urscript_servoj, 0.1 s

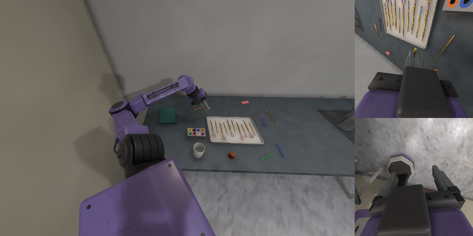R joints 170 -17 -22 117 42 -72 -11, 415 -322 1025, 0 0 -100, 0 -100 0, 94. L joints 147 111 41 108 -64 -78 -101, 487 463 914, 55 -33 -77, -63 44 -64, 4. Torso joints 686. Base. Head 63 48. Camera 87 70 1401, 31 60 -74, 89 -46 0
servoj([2.9594, -0.2924, -0.3849, 2.0465, 0.7358, -1.2524, -0.1963]) # right
rq_move(0) # right
servoj([2.5698, 1.9357, 0.7142, 1.8777, -1.1133, -1.3586, -1.7647]) # left
rq_move(245) # left
set_torso([0.686])
set_base([0.000, 0.000, 0.0000])
set_head([1.0909, 0.8316])

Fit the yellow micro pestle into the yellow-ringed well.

servoj([2.9600, -0.2934, -0.3846, 2.0471, 0.7356, -1.2513, -0.1965]) # right
servoj([2.4340, 2.0530, 0.9125, 1.9628, -0.8916, -1.5489, -1.3789]) # left
rq_move(255) # left
set_base([0.000, 0.000, 0.0005])
